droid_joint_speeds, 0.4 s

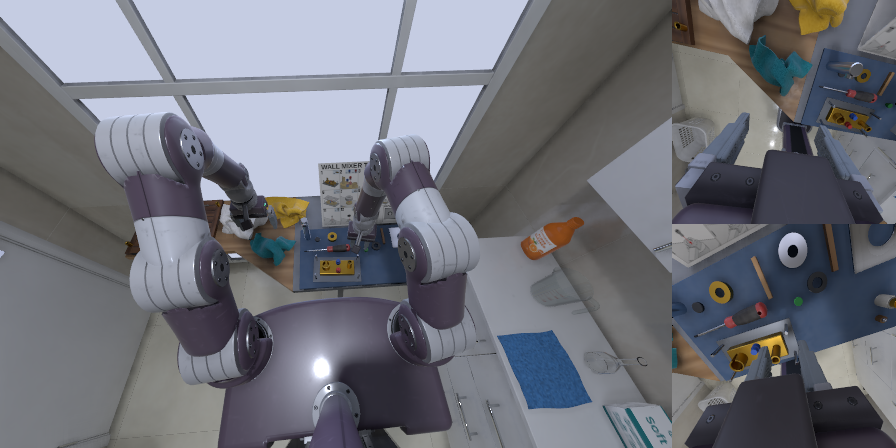R joints -10 36 32 101 2 10 20, 398 -128 154, 1 1 -100, -21 -98 -1, 40. L joints 4 30 7 112 0 31 -5, 431 216 289, 0 0 -100, 0 -100 0, 94. Torso joints 928. Base. Camera 12 -6 920, 53 -5 -84, -9 -100 0

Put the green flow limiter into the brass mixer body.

[0.32, 0.55, -0.04, -0.50, 0.03, 0.01, -0.77, 0.58, 0.00, -0.01, 0.00, 0.01, 0.00, -0.01, 0.00, 0.00, 0.000, 0.000, 0.000, 0.000]
